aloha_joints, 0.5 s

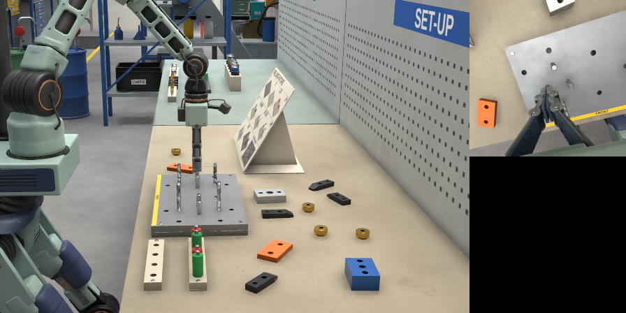R joints -58 34 -41 117 35 41 -5, 419 179 82, 0 0 -100, 1 -100 0, 0. Torso joints 347. Base. Camera 417 -1542 630, 6 95 -29, 100 -6 1
[-1.021, 0.600, -0.721, 2.039, 0.606, 0.720, -0.093, 0.00, 0.347, 0.000, 0.000, 0.000]

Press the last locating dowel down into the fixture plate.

[-1.050, 0.543, -0.759, 2.043, 0.552, 0.757, -0.057, 0.00, 0.346, 0.000, 0.000, 0.000]
